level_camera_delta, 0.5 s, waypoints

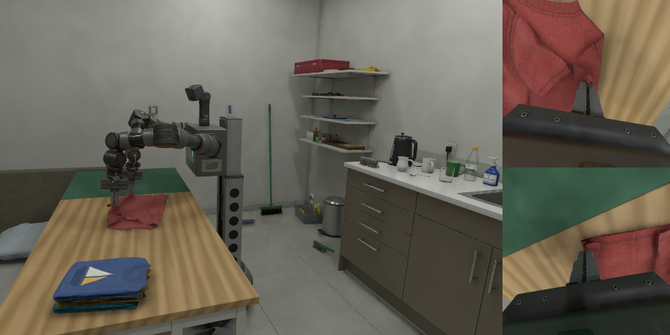R -651 549 1805, -8 100 -2, 98 9 17, 3. L -605 510 1465, -5 100 -1, -98 -5 -21, 3. Base. Camera 592, 1 21 98, 100 -4 0

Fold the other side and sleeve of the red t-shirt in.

R520504504498499508501 L560520510496474510501 B500500500
